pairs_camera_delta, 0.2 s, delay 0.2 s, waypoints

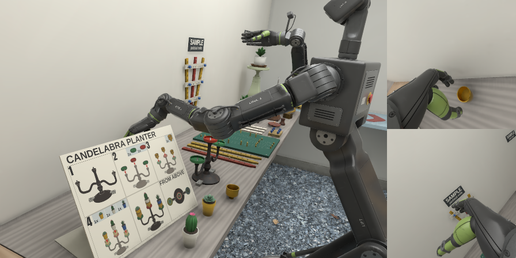R 260 -435 1412, -98 19 -11, -18 -43 89, 96, tips 15 -12 123, 21 106 124, 4 106 125, -13 107 122, -28 104 102. L -229 76 1228, -9 96 27, 99 5 16, 62, tips 15 -8 124, 23 -85 125, 6 -85 125, -10 -40 66, -22 -39 60. Base. Camera 545, 9 -95 -29

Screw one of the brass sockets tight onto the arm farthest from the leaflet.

R: position x=+0 y=+0 z=+0 rotation rx=+0.0 ry=+0.0 rz=+0.1 | L: position x=-3 y=+7 z=+5 rotation rx=+0.3 ry=+0.3 rz=+0.1 thumb thumb_x=+0 thumb_y=+0 thumb_z=+0 index index_x=+0 index_y=+0 index_z=+0 middle middle_x=+0 middle_y=+0 middle_z=+0 ring ring_x=+0 ring_y=+0 ring_z=-1 little little_x=+1 little_y=+0 little_z=-1 | base forward=+0 left=-1 turn_left=+0.0
